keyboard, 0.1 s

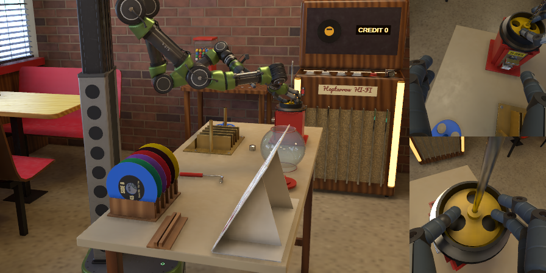R 393 493 2226, 63 61 48, 71 -21 -67, 48, tips 0 -33 142, 12 37 147, -12 26 147. L 237 437 2394, 73 67 -12, -15 0 -99, 126, tips 0 74 145, 12 -72 147, -12 -72 147. Base. Camera 690, 0 28 96, 100 2 0

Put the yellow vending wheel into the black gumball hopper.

R> x4 thumb 0 1 0 index 0 -2 0
